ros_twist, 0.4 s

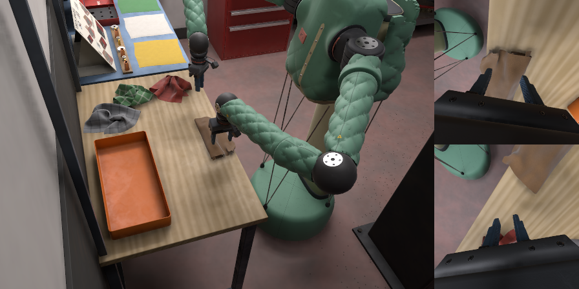R 568 -138 962, 0 14 -99, 64 76 11, 28. L 561 167 920, 0 -12 -99, 100 0 0, 61. Base. Camera 966 1176 2011, -25 -65 -72, -95 31 5

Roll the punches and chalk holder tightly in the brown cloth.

right_twist: {linear: {x: 0.001, y: -0.002, z: -0.001}, angular: {x: 0.00, y: 0.00, z: 0.00}}
right_gripper: {position: 0.028}
left_twist: {linear: {x: 0.037, y: -0.114, z: -0.008}, angular: {x: 0.20, y: 0.00, z: 0.01}}
left_gripper: {position: 0.061}
cmd_vel: {linear: {x: 0.000, y: 0.000}, angular: {z: 0.000}}
